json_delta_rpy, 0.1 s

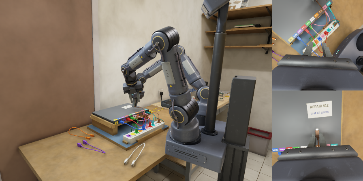R 530 -69 156, 26 -4 -96, -17 -99 0, 12. L 401 114 258, 4 -39 -92, -83 -53 18, 34. Base. Camera -185 984 543, 54 -81 -21, -83 -56 2

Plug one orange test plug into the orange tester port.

{"right": {"position": {"x": -18.9, "y": 3.1, "z": 0.6}, "grip": 0.00}, "left": {"position": {"x": 21.0, "y": 19.5, "z": -3.3}, "rotation": {"roll": 2.1, "pitch": 0.9, "yaw": 6.4}}}
